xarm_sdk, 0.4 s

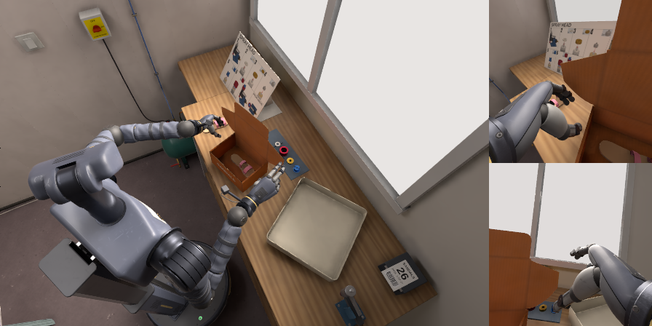R 524 -199 253, 84 22 -50, 54 -45 71, 96, tips 15 -12 123, 23 106 124, 6 106 125, -10 40 66, -22 39 60. L 628 156 146, 34 -40 -85, -84 -53 -8, 47, tips 15 -15 124, 24 -77 125, 6 -78 125, -10 -41 66, -21 -39 60. Base. Camera 61 -441 1223, 39 31 -86, 60 -80 -2
right.set_servo_cartesian([523.8, -198.6, 253.4, 125.2, -29.7, 85.4])
right.set_gripper_position(850)
right.move_thumb(15.1, -12.3, 123.0)
right.move_index(23.3, 105.5, 124.3)
right.move_middle(6.1, 106.3, 125.3)
right.move_ring(-9.7, 40.4, 66.3)
right.move_little(-21.7, 39.1, 60.1)
left.set_servo_cartesian([628.2, 155.9, 145.7, -174.6, -31.2, -60.5])
left.set_gripper_position(419)
left.move_thumb(14.7, -15.3, 124.2)
left.move_index(23.7, -77.2, 125.1)
left.move_middle(6.4, -78.0, 125.5)
left.move_ring(-9.8, -40.5, 66.0)
left.move_little(-21.4, -39.4, 59.5)
base.move(0.0, 0.0, 0.0)

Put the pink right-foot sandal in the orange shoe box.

right.set_servo_cartesian([524.2, -198.7, 252.8, 125.3, -29.7, 85.3])
right.move_thumb(14.9, -12.0, 123.1)
right.move_index(23.1, 105.6, 124.3)
right.move_middle(5.9, 106.3, 125.3)
right.move_ring(-9.7, 40.6, 66.5)
right.move_little(-21.3, 39.8, 60.8)
left.set_servo_cartesian([673.3, 236.7, 95.1, -176.7, -32.6, -36.5])
left.set_gripper_position(423)
left.move_thumb(14.8, -15.4, 124.2)
left.move_index(23.7, -76.8, 125.0)
left.move_middle(6.4, -78.0, 125.4)
left.move_ring(-9.8, -40.5, 66.1)
left.move_little(-21.3, -39.4, 59.6)
base.move(-0.1, 0.0, 0.0)
